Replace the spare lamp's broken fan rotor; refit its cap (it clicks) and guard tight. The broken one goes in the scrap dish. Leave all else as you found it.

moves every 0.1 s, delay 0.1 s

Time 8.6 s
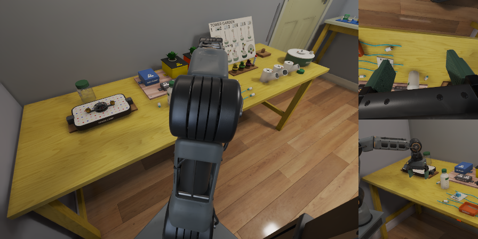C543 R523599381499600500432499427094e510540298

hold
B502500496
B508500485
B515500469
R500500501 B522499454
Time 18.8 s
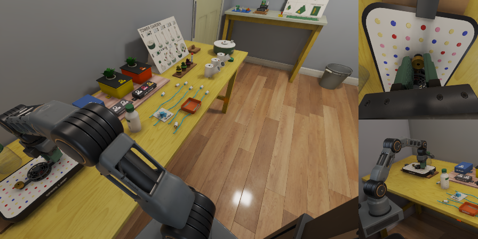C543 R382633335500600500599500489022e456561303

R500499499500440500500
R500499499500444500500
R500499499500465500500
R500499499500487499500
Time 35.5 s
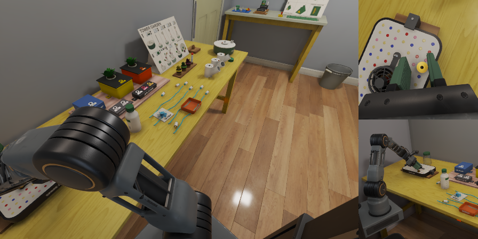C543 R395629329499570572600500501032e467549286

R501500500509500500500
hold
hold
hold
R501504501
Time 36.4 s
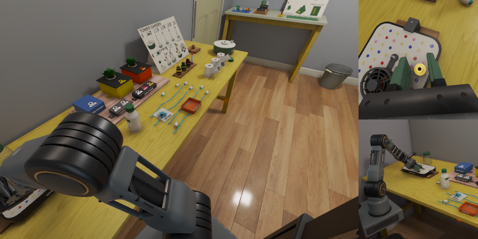C543 R396632330499561579600500501032e464551284

R500505500
R500503500
hold
R500500500
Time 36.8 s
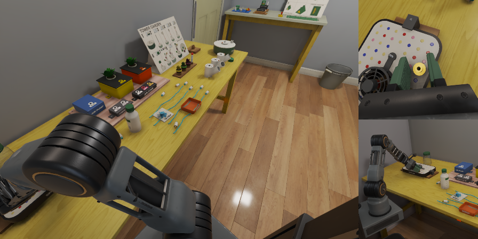C543 R396634330499562579600500501032e463552284

hold
R500500500500500500485
hold
hold
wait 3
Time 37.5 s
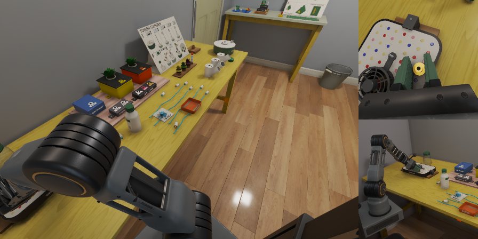C543 R396634330499561579600500501022e463552284

R500499500500500500494
R500496500
R501493500499500500500
R502489498495501500500
R505488496490502500500
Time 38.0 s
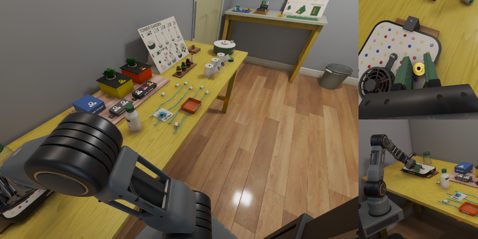C543 R396632330499563578600500501022e464551284

R510490492485503500500
R516495487480504501500
R521498481475506501500
R526500478472507501500
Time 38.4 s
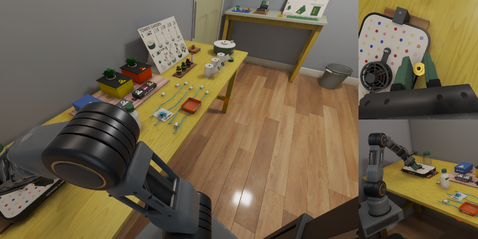C543 R401628325502580560600500495022e471547285

R526501477471507503500
R527503476470507504500
R527506476469507504500
R526510476468507505500
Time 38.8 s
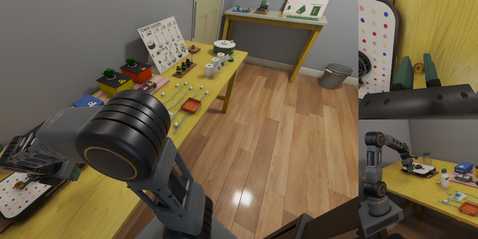C543 R413629315502598519599501485022e483542286

R525515476467507506500
R523518477468507506500
R519518481473506506500
R514518486479504506500
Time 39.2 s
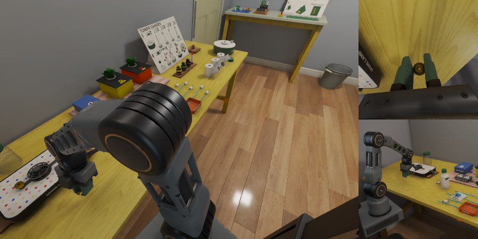C543 R423635305493596473597500475022e490540288

R508518492485502504500
R503516497491501502500
R501512499496500501500
R501508499
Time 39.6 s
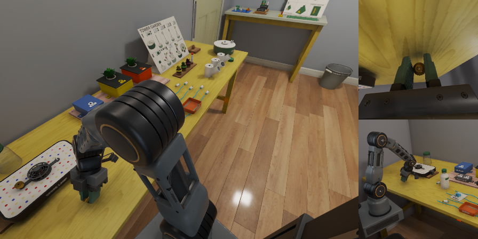C543 R426643302487588455596500472022e487542292

R500505500
R500504500
hold
hold
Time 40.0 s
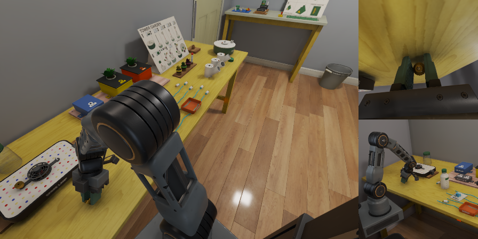C543 R426645302487588455596500472022e485542293

hold
R500500500500500500510
hold
hold
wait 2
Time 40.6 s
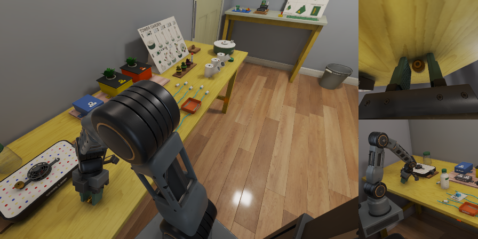C543 R426645302487588455596500472032e485542293

hold
R500499500502500499500
R500498499507500498500
R500498499514500496500
